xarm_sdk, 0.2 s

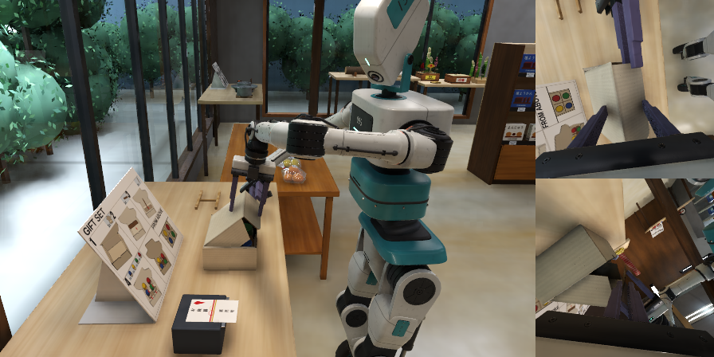R 449 -97 148, 7 100 0, -74 6 67, 13. L 485 -5 156, 17 -1 -99, -98 8 -17, 80. Base. Camera 509 1104 703, -8 -93 -37, -100 8 1
right.set_servo_cartesian([449.2, -97.2, 147.9, 90.2, 48.1, 176.1])
right.set_gripper_position(85)
left.set_servo_cartesian([484.7, -4.8, 156.0, -170.3, 0.1, -94.4])
left.set_gripper_position(530)
base.move(0.0, 0.0, 0.0)

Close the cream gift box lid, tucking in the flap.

right.set_servo_cartesian([447.6, -120.6, 147.9, 90.2, 48.0, 176.0])
left.set_servo_cartesian([486.0, -5.0, 155.0, -170.0, 0.1, -94.4])
left.set_gripper_position(528)
base.move(0.1, 0.0, 0.0)
